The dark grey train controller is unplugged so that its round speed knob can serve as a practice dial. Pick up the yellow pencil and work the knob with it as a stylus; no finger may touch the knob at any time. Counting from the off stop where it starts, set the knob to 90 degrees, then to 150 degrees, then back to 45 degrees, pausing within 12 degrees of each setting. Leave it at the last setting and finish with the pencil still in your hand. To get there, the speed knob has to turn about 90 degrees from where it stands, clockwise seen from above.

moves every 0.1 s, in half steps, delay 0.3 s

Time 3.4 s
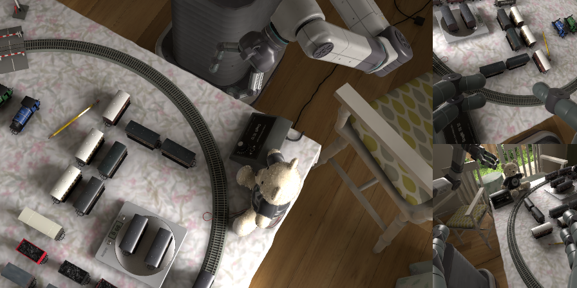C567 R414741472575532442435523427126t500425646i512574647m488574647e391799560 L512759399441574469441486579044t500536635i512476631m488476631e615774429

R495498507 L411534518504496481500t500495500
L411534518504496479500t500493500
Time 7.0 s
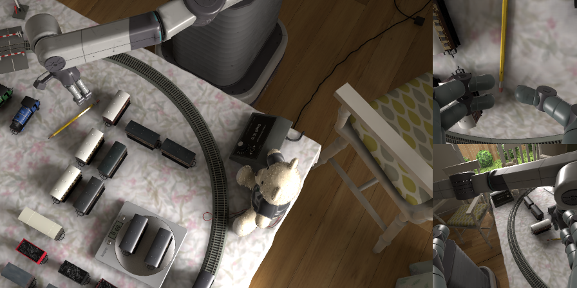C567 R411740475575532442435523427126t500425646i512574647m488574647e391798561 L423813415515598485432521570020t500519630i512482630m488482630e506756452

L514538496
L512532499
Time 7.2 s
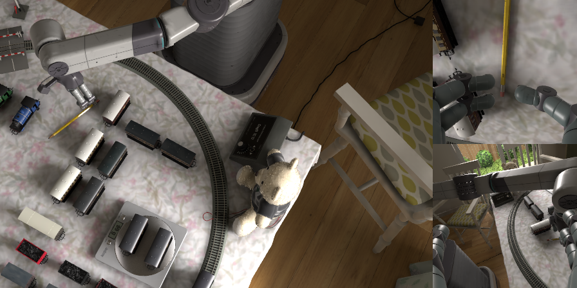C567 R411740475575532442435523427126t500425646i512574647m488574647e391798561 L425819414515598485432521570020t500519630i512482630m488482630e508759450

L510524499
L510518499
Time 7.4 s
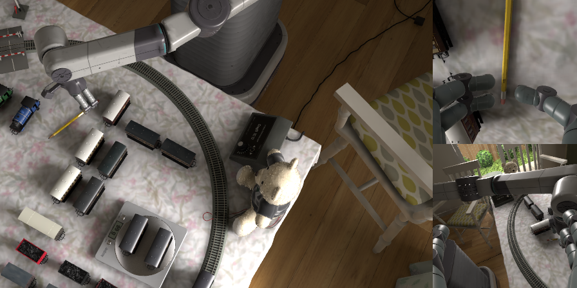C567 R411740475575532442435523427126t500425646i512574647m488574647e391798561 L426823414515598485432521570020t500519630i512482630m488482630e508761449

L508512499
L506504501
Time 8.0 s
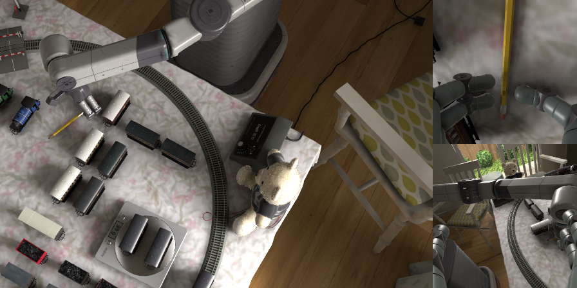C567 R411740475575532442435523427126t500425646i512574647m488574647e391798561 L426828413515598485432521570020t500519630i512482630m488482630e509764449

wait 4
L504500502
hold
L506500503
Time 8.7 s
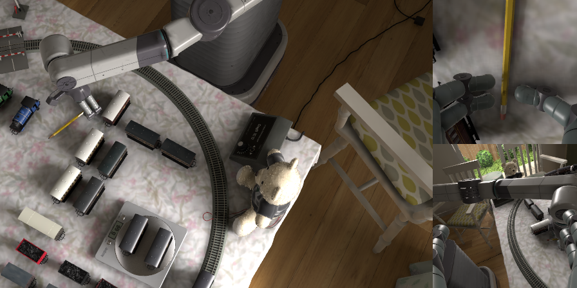C567 R411740475575532442435523427126t500425646i512574647m488574647e391798561 L427828413515598485432521570020t500519630i512482630m488482630e509764448

hold
hold
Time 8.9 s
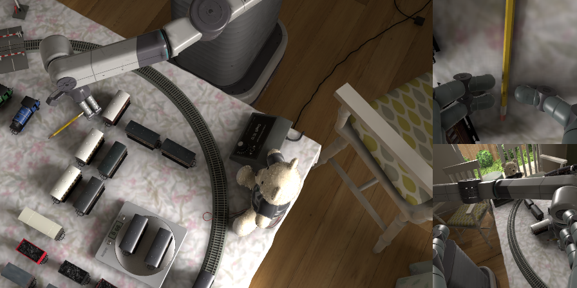C567 R411740475575532442435523427126t500425646i512574647m488574647e391798561 L426829413515598485432521570019t500519629i512482630m488482630e509764449

Lt500501500
hold
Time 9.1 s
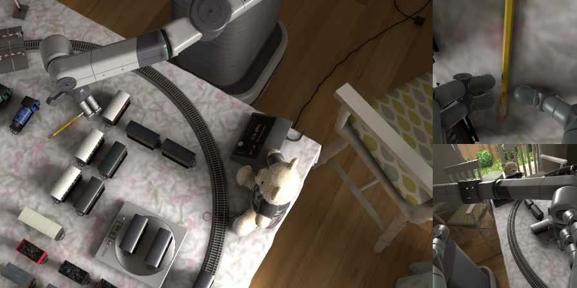C567 R411740475575532442435523427126t500425646i512574647m488574647e391798561 L426829413514598485432521570019t500518629i512482630m488482630e509764449

hold
Lt500496501i500505500m500505500
L504500504
Lt500496500i500505500m500505500
L506502501t500496500i500505500m500505500
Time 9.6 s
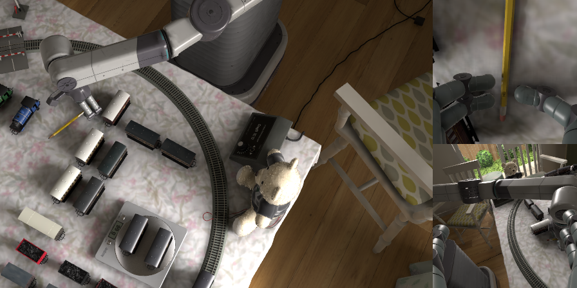C567 R411740475575532442435523427126t500425646i512574647m488574647e391798561 L427829413514598485432521570019t500519629i512482630m488482630e509764448

Li500505500m500505500
L508500499t500497500i500505500m500505500
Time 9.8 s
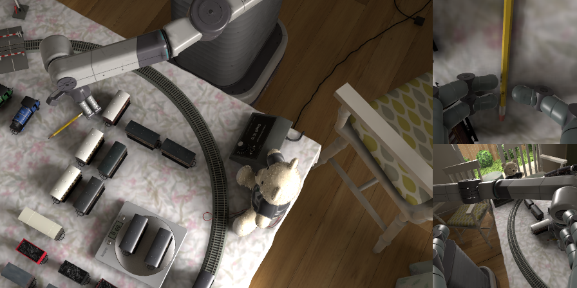C567 R411740475575532442435523427126t500425646i512574647m488574647e391798561 L426829413514598485432521570012t500515629i512486631m488486631e509764449

Lt500496500i500505500m500505500
L506498501i500502500m500499500
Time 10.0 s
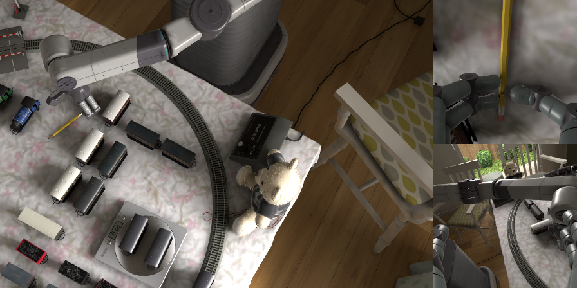C567 R411740475575532442435523427126t500425646i512574647m488574647e391798561 L426829413514598485432521570007t500513629i512489631m488489631e509764449

Lt500496500i500499500m500499500
Lt500500499i500501499m500501499
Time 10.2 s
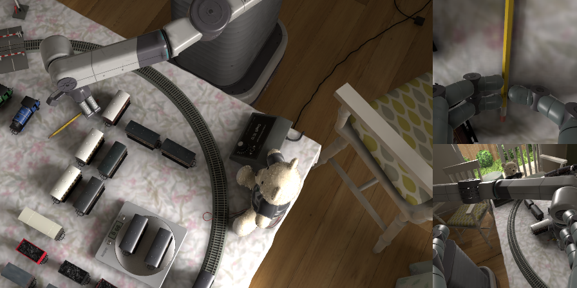C567 R411740475575532442435523427126t500425646i512574647m488574647e391798561 L427829413514598485432521570003t500512629i512492631m488492630e509764449

Lt500499498i500504498m500504498
Lm500504499
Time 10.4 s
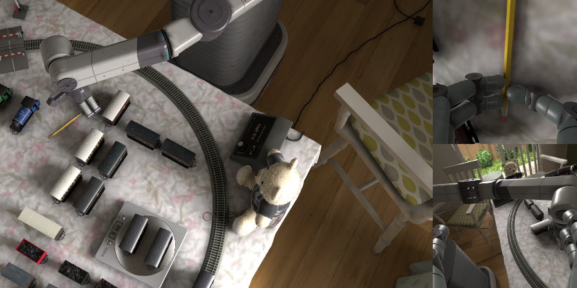C567 R411740475575532442435523427126t500425646i512574647m488574647e391798561 L427829413514598485432521570002t500510629i512492631m488491631e509764449

hold
L504498504
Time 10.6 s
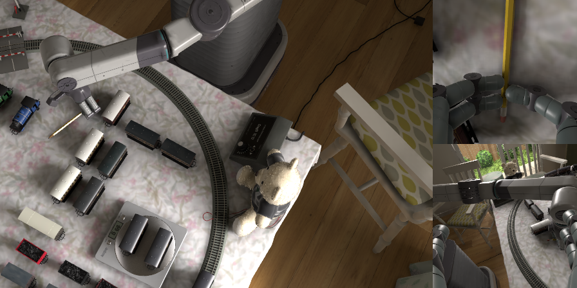C567 R411740475575532442435523427126t500425646i512574647m488574647e391798561 L427829413514598485432521570001t500510629i512492630m488492630e509764449

hold
Li500502499
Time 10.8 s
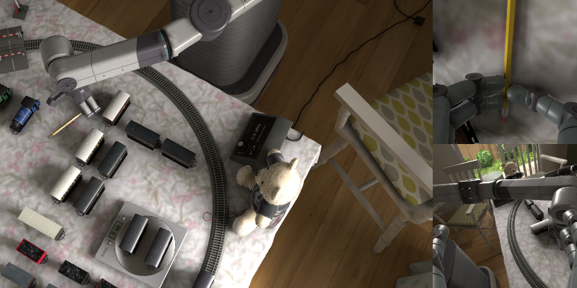C567 R411740475575532442435523427126t500425646i512574647m488574647e391798561 L427829413514598485432521570001t500511629i512493630m488493630e509764449

hold
hold
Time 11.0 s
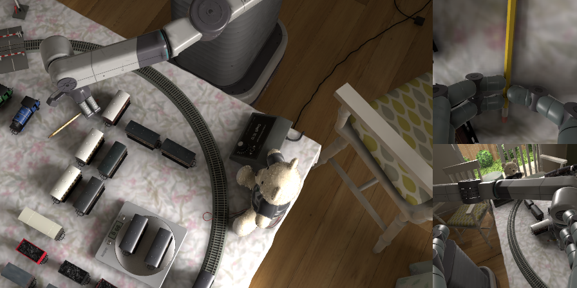C567 R411740475575532442435523427126t500425646i512574647m488574647e391798561 L426829413514598485432521570001t500511629i512493630m488493630e509764449

L506492503t500493496i500506497m500505497
L506488503
L504482502t500492496i500507497m500506497
L504476502500500500500t500491495
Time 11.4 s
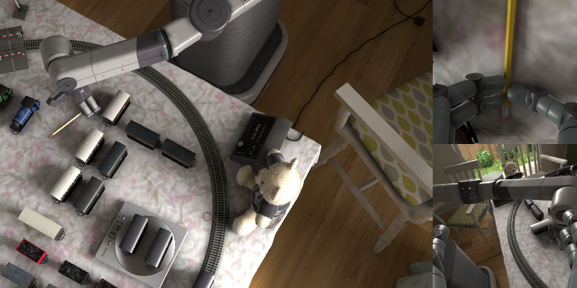C567 R411740475575532442435523427126t500425646i512574647m488574647e391798561 L426829413514598485432521570001t500511629i512493630m488493630e509764449

L508464501i500507496m500507497
L512452501t500490494i500508496
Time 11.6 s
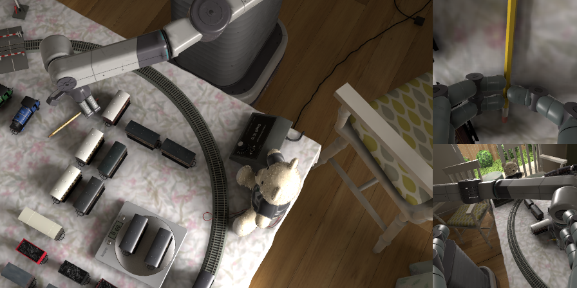C567 R411740475575532442435523427126t500425646i512574647m488574647e391798561 L427828413515598485432521570001t500511629i512493630m488493630e509763448

L524438497494504503500
L536430496487510508500t500489493i500509495m500508496e558480439
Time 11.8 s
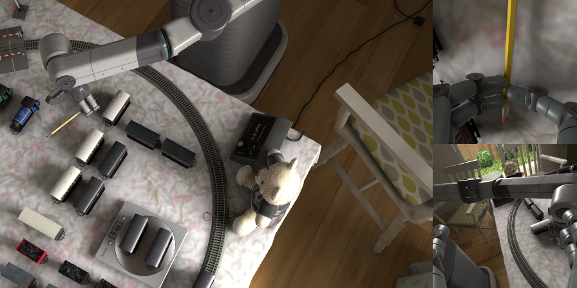C567 R411740475575532442435523427126t500425646i512574647m488574647e391798561 L426826413515598485432521570000t500511629i512493630m488493630e510762448

L551428492481514510500e580468426
L564436493479518512500t500488492m500509495e591466429
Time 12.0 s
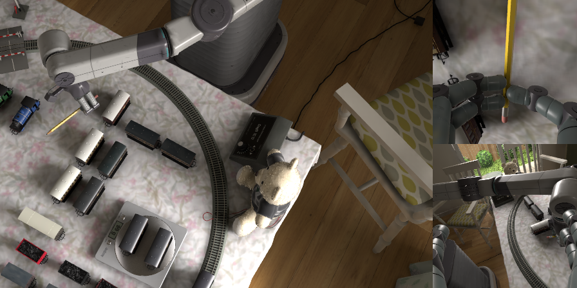C567 R411740475575531442435523427126t500425646i512574647m488574647e391798561 L427822413515598485432521570000t500511630i512493630m488493630e510761447

L575446489479520512500
L585454488478520515500t500488491i500510494
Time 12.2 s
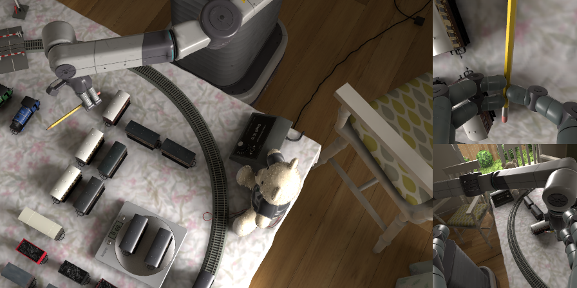C567 R411740475575531442435523427126t500425646i512574647m488574647e391798562 L431813412510597477435524572000t500510630i512493631m488493631e522757435

L591460486478518515500
L591466486478518517500t500487490i500511493m500510494
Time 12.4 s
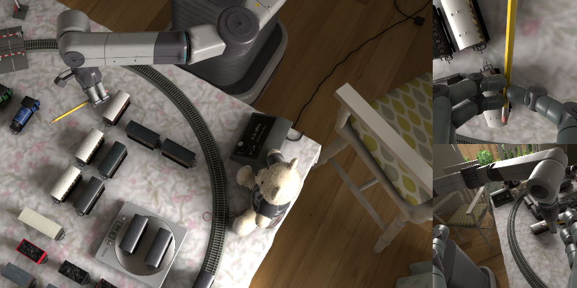C567 R412740475575531442435523427126t500425646i512574647m488574647e391798562 L438806411503595469439526574000t500510630i512493631m488493631e534754427

L595472483478520517500
L597478483478520517500t500486489m500511493e632512479
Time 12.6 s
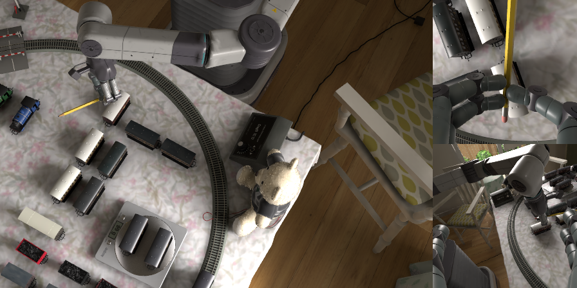C567 R411740475575531442435523427126t500425646i512574647m488574647e391798562 L447802409495592461443530576000t500510630i512493631m488493631e547753421

L597482483478520519500e636520493
L597488483480520518500t500485488i500512492
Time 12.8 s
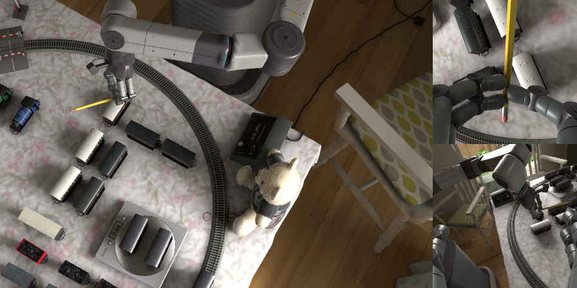C567 R411740475575531442435523427126t500425646i512574647m488574647e391798562 L457799407487588454446533578000t500510630i512493631m488493631e561752418

L598488481480520520500
L599496483480520520500t500484487i500513491m500512492
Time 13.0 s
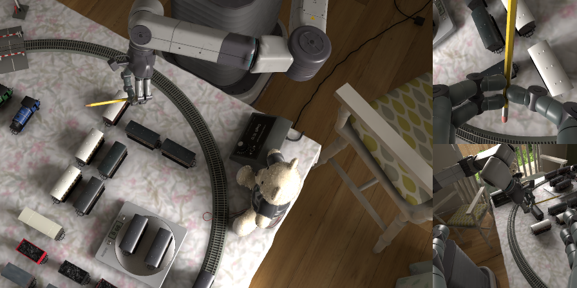C567 R412740475575531442435523427126t500425646i512574647m488574647e391799562 L466797405477582448450536579000t500510630i512493631m488493631e576754417

L598500481480520520500
L598500481482520522500
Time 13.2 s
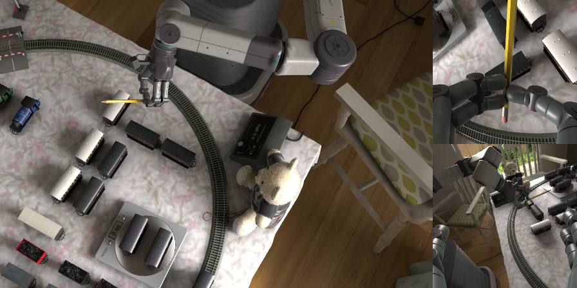C567 R411740475575531442435523427126t500425646i512574647m488574647e391798562 L476795403467576444453538580000t500510630i512493630m488493631e592755418

L598504481483520524500t500483486i500514491m500513492
L596506481483520524500
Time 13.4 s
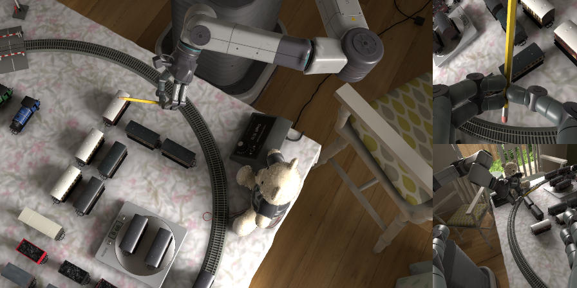C567 R412740475575531442435523427126t500425646i512574647m488574647e391798562 L486795401457569442456540580000t500510630i512494630m488493630e609756424

L598512481485520524500
L594516481485520524500t500482484i500515490m500514491
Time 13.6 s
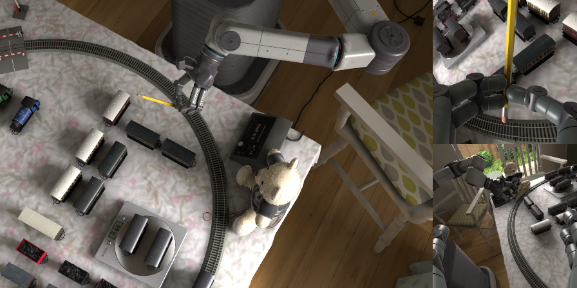C567 R412740475575532442435523427126t500425646i512574647m488574647e391798562 L496795398448561441458542581000t500510630i512494630m488493630e625757433

L583520483486518522500
L569520484488516519500
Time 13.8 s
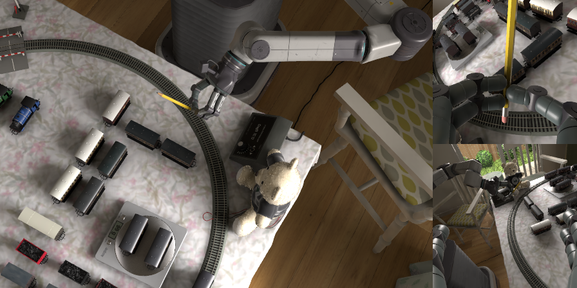C567 R412740475575532442435523427126t500425646i512574647m488574647e391798562 L506796396438552442461544581000t500510630i512494630m488494630e639755446

L551520488492512517500t500481484i500516490m500515491
L535520492493508513500
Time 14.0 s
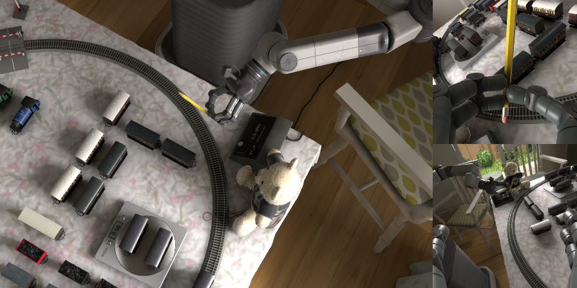C567 R412740475575532442435523427126t500425646i512574647m488574647e391798562 L516798394430544443462545581000t500510629i512494630m488494630e647753456

R500498504 L520514496497506508500t500480483i500517489m500516490
L506504499
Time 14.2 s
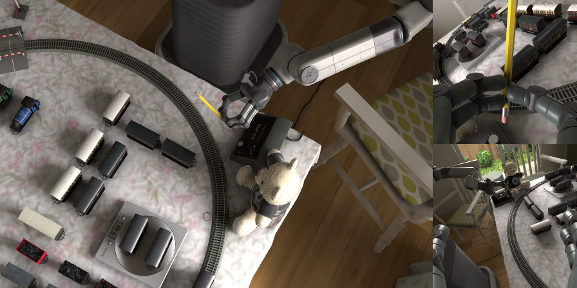C567 R412740475575532442435523427126t500425646i512574647m488574647e391798562 L523801392425537446464545581000t500510629i512494630m488493630e650751462

Lt500479482i500517488m500517489
L498496502498500500500
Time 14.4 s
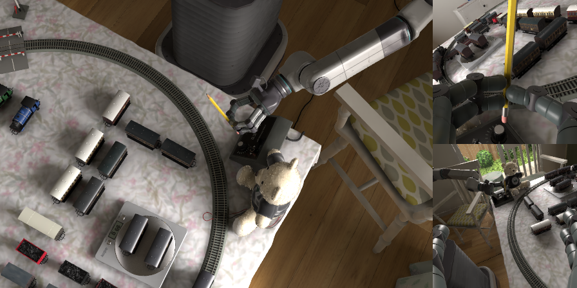C567 R412740475575532442435523427126t500425646i512574647m488574647e391798562 L525802392422534447464545581000t500510630i512494631m488494631e651751463

hold
hold
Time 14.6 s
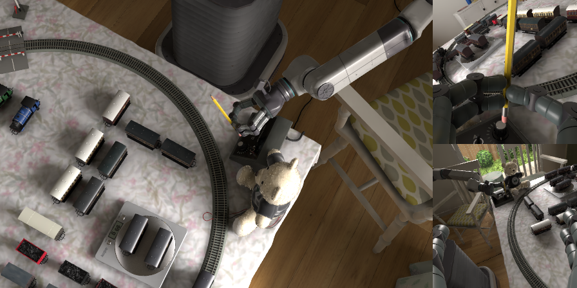C567 R412740475575532442435523427126t500425646i512574647m488574647e391798562 L526803391421532448464545582000t500510630i512494631m488493631e651750463

Lt500479480m500517488
hold
